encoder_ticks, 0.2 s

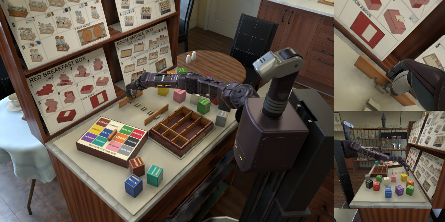R joints 51 60 -51 41 51 -39 34, 530 -625 47, 8 -9 -99, 70 -70 12, 0, tips 12 32 104, 20 45 105, 5 45 105, -8 34 52, -17 33 47. Torso joints 739. Base. Camera 447 640 994, -7 -77 -64, -100 7 3
2627,2729,1466,2511,2631,1607,2438,0,12,32,104,20,45,105,5,45,105,-8,34,52,-17,33,47,739,0,0,2048

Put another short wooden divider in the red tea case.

2639,2754,1471,2554,2626,1569,2446,0,14,45,99,19,38,102,5,39,102,-8,34,51,-17,33,45,739,0,0,2048
